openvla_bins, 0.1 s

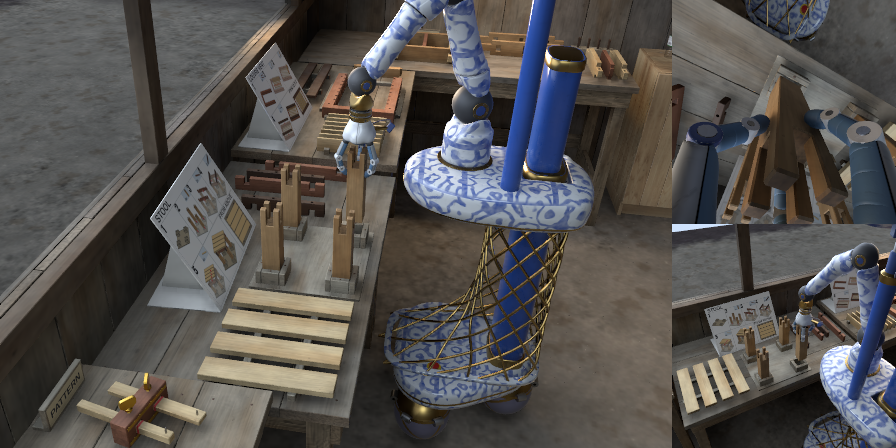R 60 -153 1845, -3 85 52, -21 50 -84, 44, tips 0 -25 145, 28 16 146, -29 16 146. Base. Camera 1816, 3 -85 -53

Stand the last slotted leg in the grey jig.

128 133 130 128 127 128 53 128 128 128 128 128 128 128 128 128 128 128 128
